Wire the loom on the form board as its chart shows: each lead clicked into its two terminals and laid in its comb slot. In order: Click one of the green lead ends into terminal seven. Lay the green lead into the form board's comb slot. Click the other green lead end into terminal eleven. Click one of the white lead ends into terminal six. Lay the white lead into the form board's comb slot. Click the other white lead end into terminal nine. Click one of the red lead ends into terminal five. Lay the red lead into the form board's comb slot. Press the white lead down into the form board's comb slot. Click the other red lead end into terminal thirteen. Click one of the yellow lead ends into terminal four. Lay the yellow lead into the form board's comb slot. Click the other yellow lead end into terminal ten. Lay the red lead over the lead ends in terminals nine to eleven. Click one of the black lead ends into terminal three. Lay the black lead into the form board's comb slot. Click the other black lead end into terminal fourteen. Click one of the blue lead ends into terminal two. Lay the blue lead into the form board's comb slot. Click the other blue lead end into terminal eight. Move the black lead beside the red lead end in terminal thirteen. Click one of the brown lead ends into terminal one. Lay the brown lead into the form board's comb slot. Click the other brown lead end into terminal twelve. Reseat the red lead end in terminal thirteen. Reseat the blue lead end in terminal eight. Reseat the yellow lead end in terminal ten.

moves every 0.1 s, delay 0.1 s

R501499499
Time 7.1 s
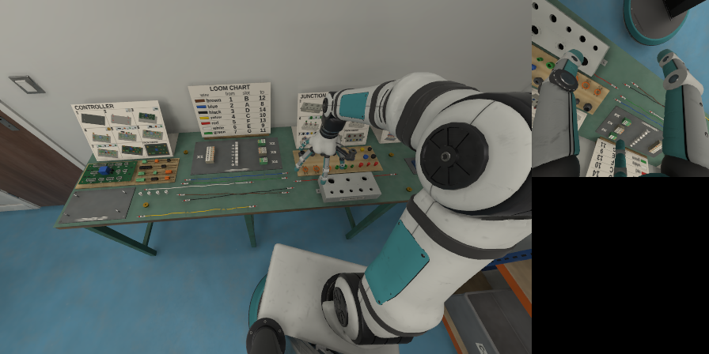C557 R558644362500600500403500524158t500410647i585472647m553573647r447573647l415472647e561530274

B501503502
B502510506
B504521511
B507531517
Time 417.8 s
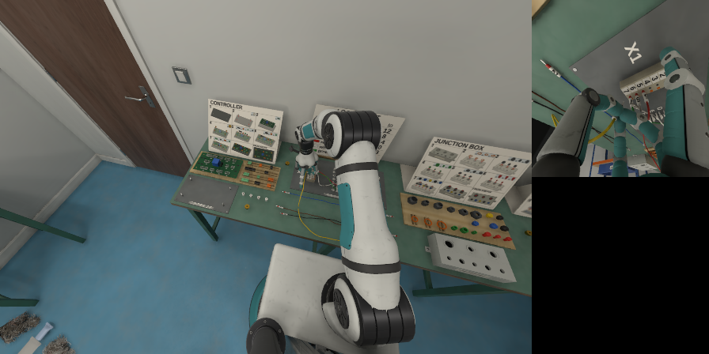C557 R563704393514598483599485495001t500493633i589471645m504504631r493509634l411471646e560577328

R509499522489482519500
R512502516491485515500
R515506509493490510500
R516509503496495505500
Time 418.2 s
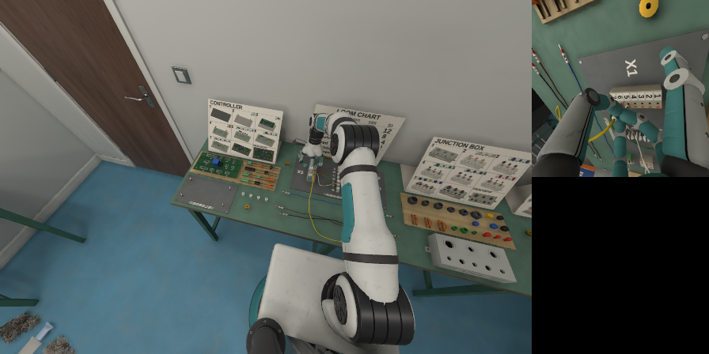C557 R568705402494595469597513520001t500493633i589471645m504504631r493509634l411471646e567594332

R515511499
R510507497
R504502498501500500500
hold
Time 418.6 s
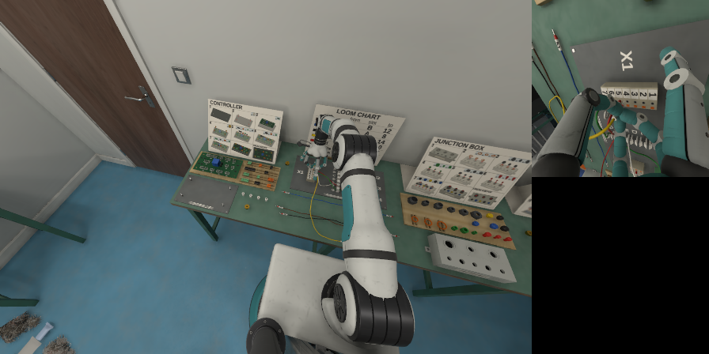C557 R572708402493594467597515521001t500493633i589471645m504504631r493509634l411471646e569599333

hold
hold
hold
hold
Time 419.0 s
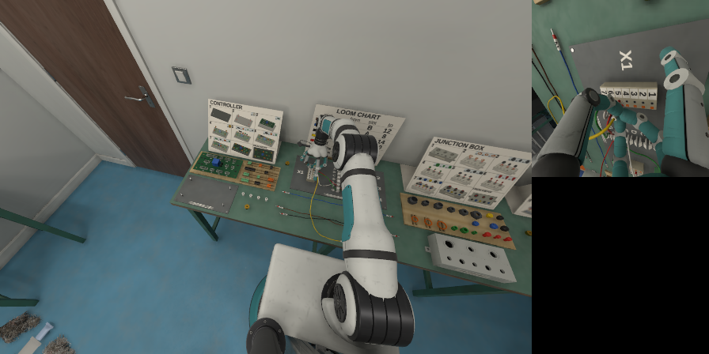C557 R572708402493594468597515521001t500493633i589471645m504504631r493509634l411471646e569598333

hold
hold
hold
R503502499
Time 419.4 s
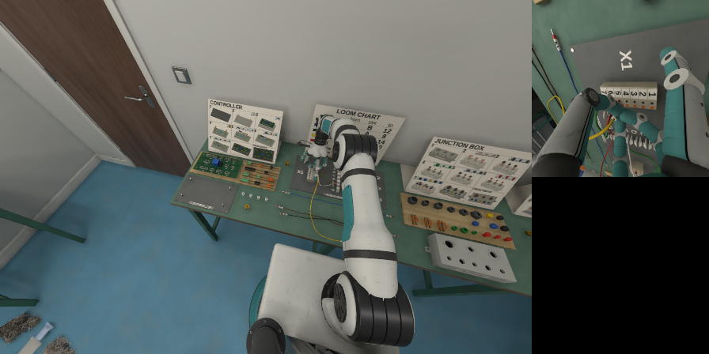C557 R572708402493594468597514521001t500493633i589471645m504504631r493509634l411471646e569598333

R506505499
R506506498
R504504497
R502502497
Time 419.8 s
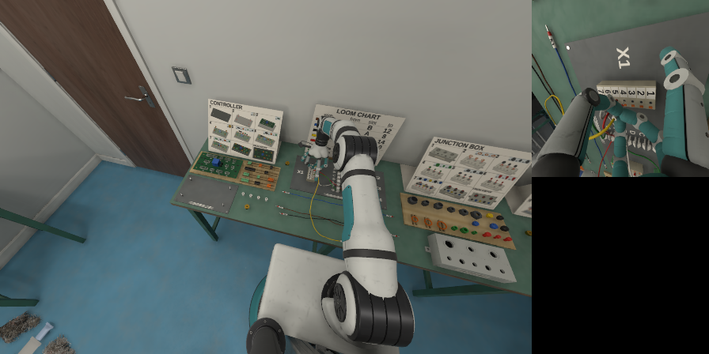C557 R573711402493594468597515521001t500493633i589471645m504504631r493509634l411471646e570600333

R502502497
R501502498
R500502499
R499501500
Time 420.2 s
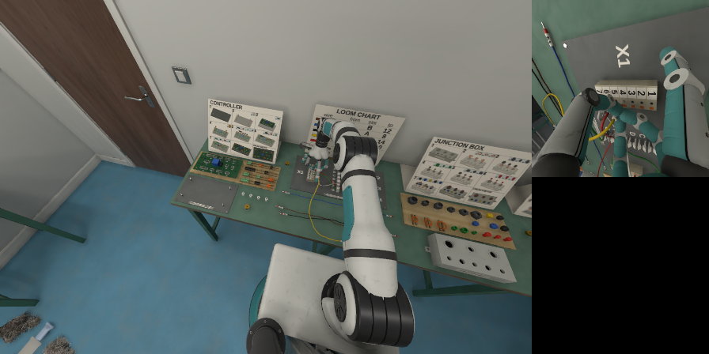C557 R574712402493594468597515521001t500493633i589471645m505504631r493509634l411471646e570601334

R499502500
R499501500
hold
hold
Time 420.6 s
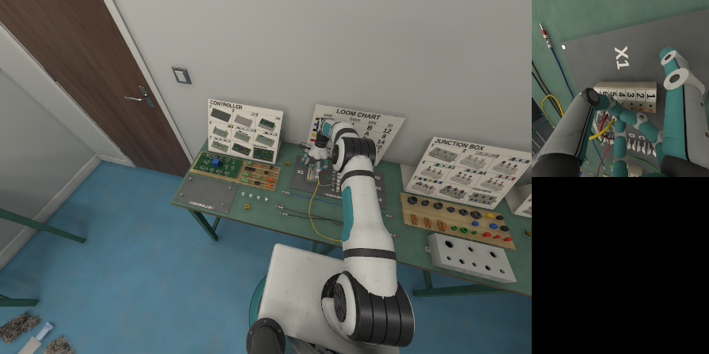C557 R573712402493594468597514521001t500493633i589471645m505504631r493509634l411471646e570602334

hold
Rt500513488i501500499m493493492r510487488l499500499
R501500499t500514487m493492491r510487487
R501501499
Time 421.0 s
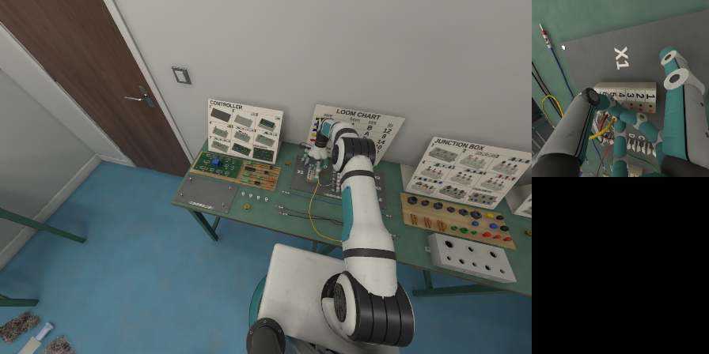C557 R573712402493594468597514521001t500493633i589471645m504504630r493509634l411471645e570602334

R501503499
R500505498
R500506498
R500506498
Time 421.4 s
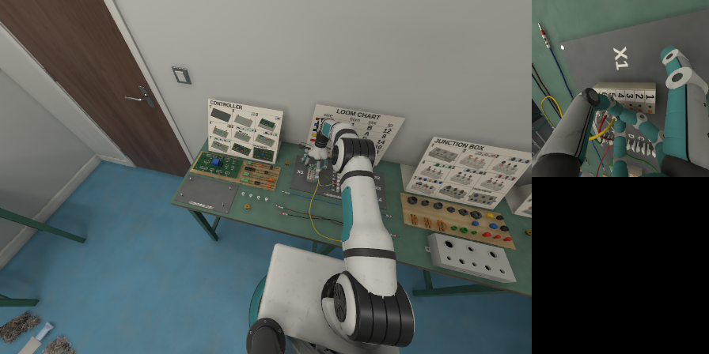C557 R573713402493594468597514521001t500493633i590471645m505504630r492509634l410471645e570603334

hold
R500504498
hold
hold
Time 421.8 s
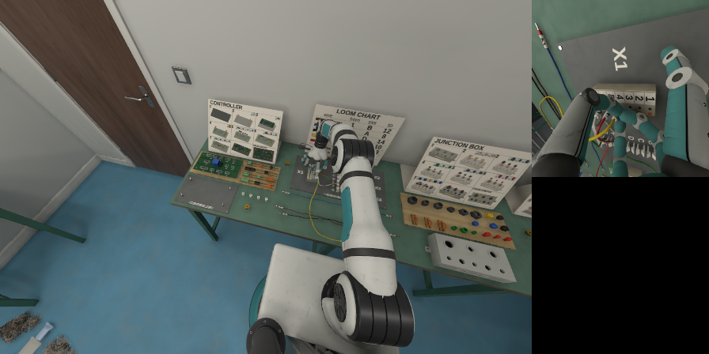C557 R573714402493594468597514521001t500493633i590471644m505504630r492510634l410471645e570604334

R500502497
R501502497
R501502498
hold
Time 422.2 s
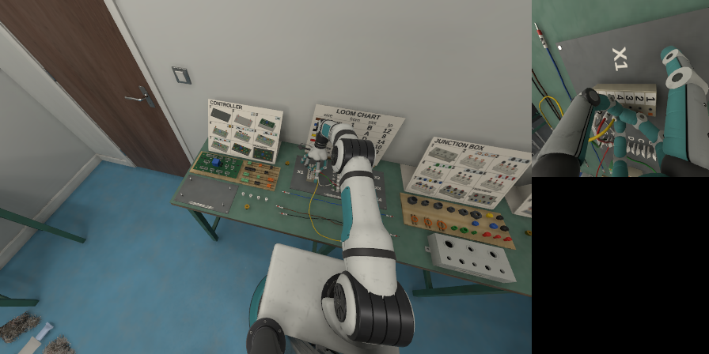C557 R574714402493594468597514521001t500493633i590471644m505504630r493510634l410471645e570604334

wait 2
R500502498
hold
R500501498
R500500499
R501498499
R501496499
hold
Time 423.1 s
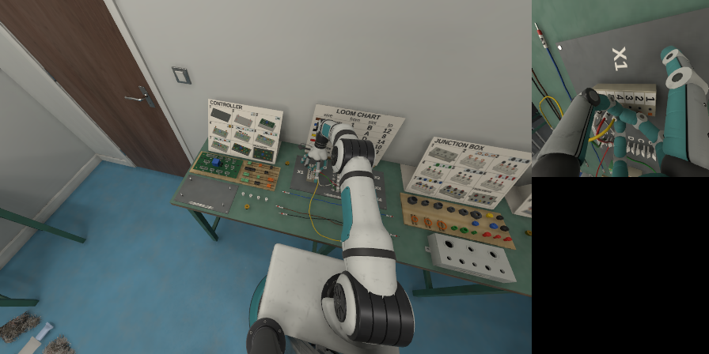C557 R574714402493594468597514521001t500493633i590471644m505504630r493510634l410471645e570604334

hold
Rt500512489i502499500m494494493r509488488l499500499
Rt500503494i509497495m498500497r505494493l489497494
Rt500494498i516495490m503507501r499501497l482494489
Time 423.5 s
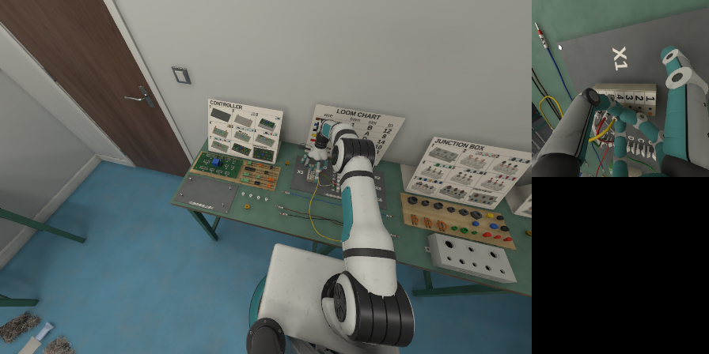C557 R574714402493594468597515521001t500493633i592470644m505504630r493510634l410471644e570603334

Rt500490500i513496492m505509502r497504498l486495491
Rt500490501i512496491l488496491
Rt500495501i509497492m503505502l492497493
Rt500499501
